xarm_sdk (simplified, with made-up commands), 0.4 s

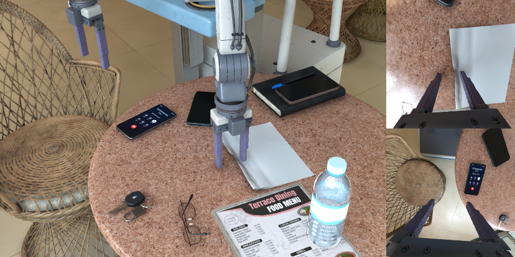R 600 107 175, 0 0 -100, 0 100 0, 80. L 508 477 15, 0 0 -100, -92 39 0, 48. Camera 1101 1035 733, -52 -60 -61, -73 68 -4
right.set_servo_cartesian([599.6, 107.0, 174.8, -180.0, 0.0, -179.9])
right.set_gripper_position(850)
left.set_servo_cartesian([507.9, 476.9, 14.5, -179.9, 0.1, -113.0])
left.set_gripper_position(505)

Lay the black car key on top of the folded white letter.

right.set_servo_cartesian([599.6, 106.9, 175.0, -180.0, 0.0, -179.9])
left.set_servo_cartesian([510.5, 475.5, 40.7, -179.9, 0.1, -115.2])
